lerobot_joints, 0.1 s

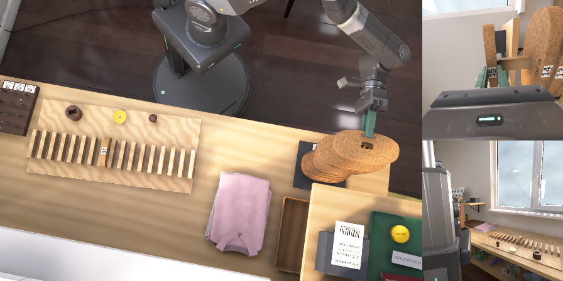R joints -26 47 69 83 -77 27, 709 64 437, 65 -76 0, 0 0 -100, 20. Torso joints 533. Base. Camera 623 -439 1478, -16 14 -98, 62 78 1
{"j1.pos": -25.6, "j2.pos": 47.4, "j3.pos": 68.9, "j4.pos": 83.4, "j5.pos": -76.9, "j6.pos": 27.0, "grip.pos": 18, "t1.pos": 532.5, "forward.pos": 0.0, "left.pos": 0.0, "turn_left.pos": 0.0}

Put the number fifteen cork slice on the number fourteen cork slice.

{"j1.pos": -25.7, "j2.pos": 48.6, "j3.pos": 69.2, "j4.pos": 83.1, "j5.pos": -77.2, "j6.pos": 28.5, "grip.pos": 0, "t1.pos": 532.5, "forward.pos": -0.1, "left.pos": -0.1, "turn_left.pos": 0.0}
